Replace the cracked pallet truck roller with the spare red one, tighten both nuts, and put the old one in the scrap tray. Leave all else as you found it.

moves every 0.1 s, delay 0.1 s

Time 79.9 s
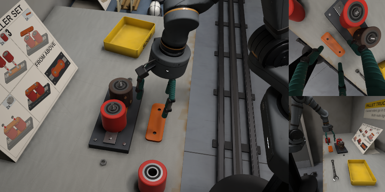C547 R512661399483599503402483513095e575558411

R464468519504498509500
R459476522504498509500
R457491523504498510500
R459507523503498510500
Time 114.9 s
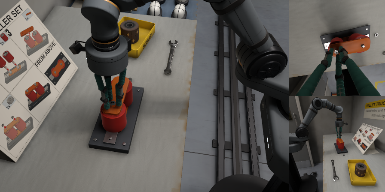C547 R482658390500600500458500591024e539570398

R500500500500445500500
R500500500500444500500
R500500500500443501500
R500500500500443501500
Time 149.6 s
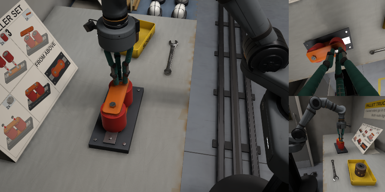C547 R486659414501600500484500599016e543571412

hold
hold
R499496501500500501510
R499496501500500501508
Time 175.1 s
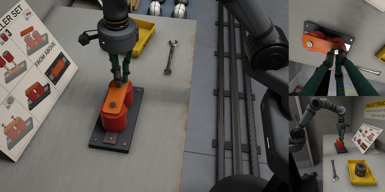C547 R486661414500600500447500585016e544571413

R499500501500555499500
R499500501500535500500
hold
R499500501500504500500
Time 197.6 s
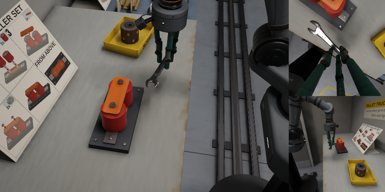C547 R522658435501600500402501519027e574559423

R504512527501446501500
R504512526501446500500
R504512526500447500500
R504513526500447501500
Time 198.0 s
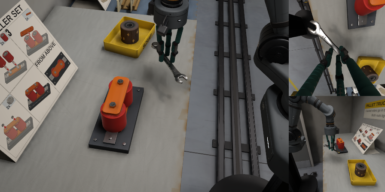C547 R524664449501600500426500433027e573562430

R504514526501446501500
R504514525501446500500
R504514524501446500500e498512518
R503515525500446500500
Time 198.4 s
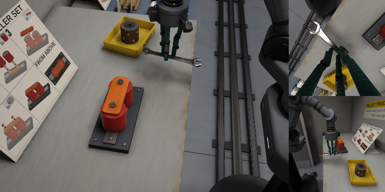C547 R526670459500600500490501401027e572566437

R504516524500446500500
R504517524501447501500
R503518522501447501500
R503519520501448500500
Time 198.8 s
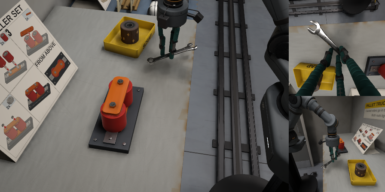C547 R527678471499600500574501432027e570571445

R502519515501454500500
R501518510501464500500
R501514505501480500500
R501511501500493500519
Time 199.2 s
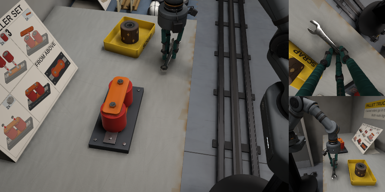C547 R528687476499600500598501480027e568576449

R500506500
R500501500
hold
hold
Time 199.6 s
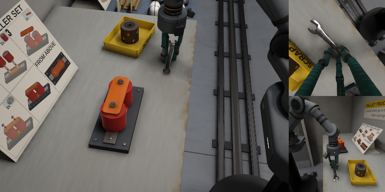C547 R528688475499600500598500481045e567577450

hold
hold
hold
R500490500
R500478500501501500540
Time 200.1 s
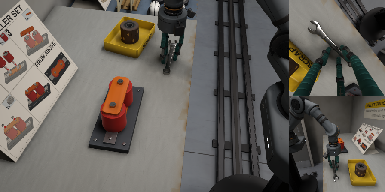C547 R528686475500600500598500481046e568576449

R496465504503507503540
R492457509505513506540
R489454512507518509540
R487453514508522510540
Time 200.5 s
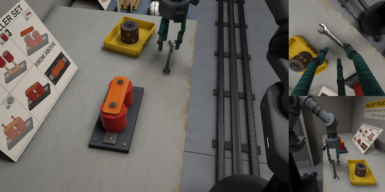C547 R525668479491599508593511464068e576568444

R486453514507523512540
R486454515506522513540e520489487
R488458514505520512540e517492489
R490464512504517511533e513493491
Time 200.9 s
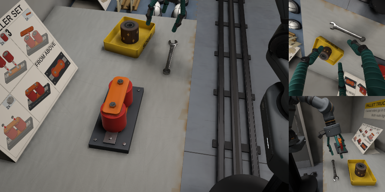C547 R519648485478595523571531437104e584562437

R492475508503511508500
R495486504502506505500
R497493502501503502500
hold
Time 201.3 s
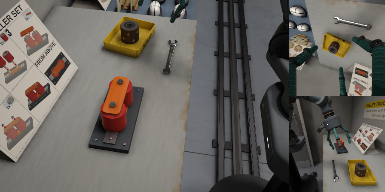C547 R517640487473592529560539430128e586561435

hold
hold
hold
hold
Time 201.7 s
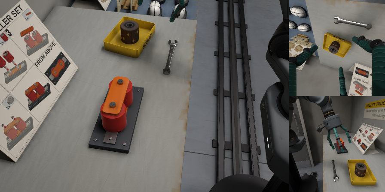C547 R517640487474592529560539430128e586561435

hold
hold
hold
hold
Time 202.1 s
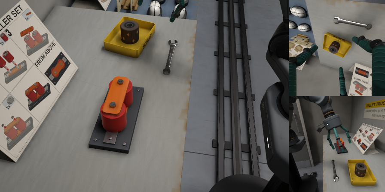C547 R517640487474592529560539431128e586561435

done
